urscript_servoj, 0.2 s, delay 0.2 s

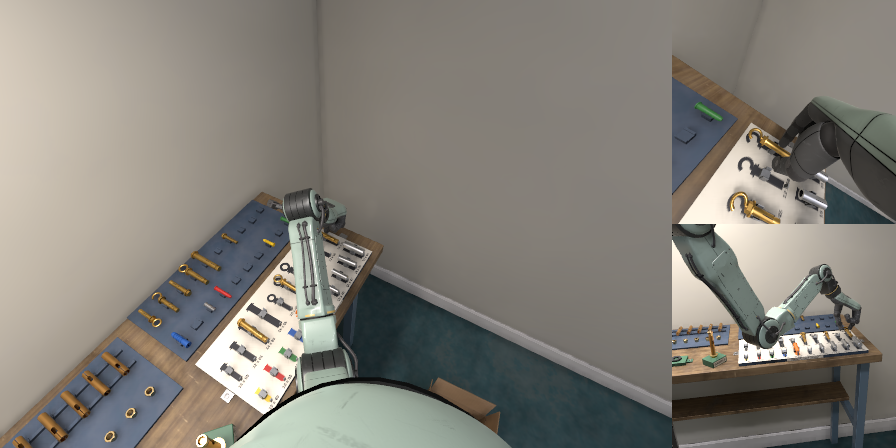R joints -25 23 94 -21 -88 36, 668 216 61, -1 4 -100, 97 -26 -2, 8, tips 19 37 148, 21 76 150, 8 52 90, -13 48 80. Torso joints 663. Base. Camera 105 21 790, 63 18 -76, 27 -96 0
servoj([-0.4404, 0.4055, 1.6461, -0.3632, -1.5337, 0.6334])
rq_move(237)
set_thumb([0.019, 0.037, 0.148])
set_index([0.021, 0.076, 0.150])
set_middle([0.008, 0.052, 0.090])
set_ring([-0.013, 0.048, 0.080])
set_torso([0.663])
set_base([0.000, 0.000, 0.0000])

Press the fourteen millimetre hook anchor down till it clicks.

servoj([-0.4543, 0.4116, 1.5961, -0.3803, -1.5232, 0.6320])
set_index([0.021, 0.075, 0.150])
set_middle([0.007, 0.052, 0.089])
set_ring([-0.013, 0.048, 0.079])
set_base([0.000, 0.000, -0.0001])
